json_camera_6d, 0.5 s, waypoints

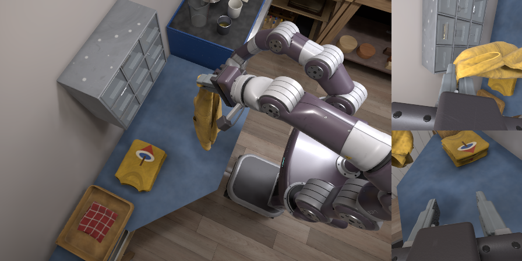R 70 -178 1078, -60 77 23, -73 -64 22, 59. L 22 -129 574, -63 -30 72, 50 55 67, 7. Base. Camera 1957, 0 -33 -94
{"right": {"position": [0.070, -0.178, 1.078], "rotation": [-0.319, 0.040, -0.947, -0.734, -0.642, 0.220], "gripper": 0.059}, "left": {"position": [0.022, -0.129, 0.574], "rotation": [0.600, -0.775, 0.198, 0.495, 0.554, 0.670], "gripper": 0.007}, "base": [0.000, 0.000, 0.000]}

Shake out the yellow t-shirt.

{"right": {"position": [0.071, -0.179, 1.051], "rotation": [-0.273, 0.071, -0.960, -0.814, -0.548, 0.191], "gripper": 0.059}, "left": {"position": [0.038, -0.115, 0.582], "rotation": [0.600, -0.775, 0.198, 0.498, 0.555, 0.666], "gripper": 0.005}, "base": [0.000, 0.000, 0.000]}
